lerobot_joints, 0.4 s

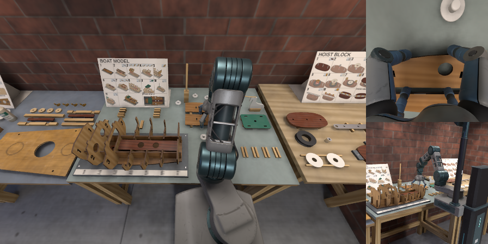R joints -20 28 26 112 0 42 -52, 578 3 -17, 0 0 -100, 72 69 0, 107, tips 0 -56 157, 68 0 158, 0 71 158, -69 0 158. Torso joints 579. Base. Head 0 52. Camera 16 163 665, 62 0 -78, 0 -100 0
{"j1.pos": -19.7, "j2.pos": 27.9, "j3.pos": 25.6, "j4.pos": 112.1, "j5.pos": 0.3, "j6.pos": 42.2, "j7.pos": -52.4, "grip.pos": 67, "thumb_x.pos": 0.0, "thumb_y.pos": -55.8, "thumb_z.pos": 157.1, "index_x.pos": 68.4, "index_y.pos": 0.0, "index_z.pos": 157.8, "middle_x.pos": 0.0, "middle_y.pos": 70.6, "middle_z.pos": 157.9, "ring_x.pos": -68.7, "ring_y.pos": 0.0, "ring_z.pos": 158.1, "t1.pos": 579.3, "forward.pos": 0.0, "left.pos": 0.0, "turn_left.pos": 0.0, "pan.pos": 0.0, "tilt.pos": 51.5}

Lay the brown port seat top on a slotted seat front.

{"j1.pos": -20.1, "j2.pos": 27.4, "j3.pos": 19.1, "j4.pos": 111.7, "j5.pos": 0.5, "j6.pos": 49.0, "j7.pos": -51.7, "grip.pos": 58, "thumb_x.pos": 0.0, "thumb_y.pos": -42.2, "thumb_z.pos": 155.4, "index_x.pos": 45.9, "index_y.pos": 0.0, "index_z.pos": 156.7, "middle_x.pos": 0.0, "middle_y.pos": 46.6, "middle_z.pos": 157.9, "ring_x.pos": -45.4, "ring_y.pos": 0.0, "ring_z.pos": 157.0, "t1.pos": 579.4, "forward.pos": 0.0, "left.pos": 0.0, "turn_left.pos": 0.0, "pan.pos": 0.0, "tilt.pos": 51.5}
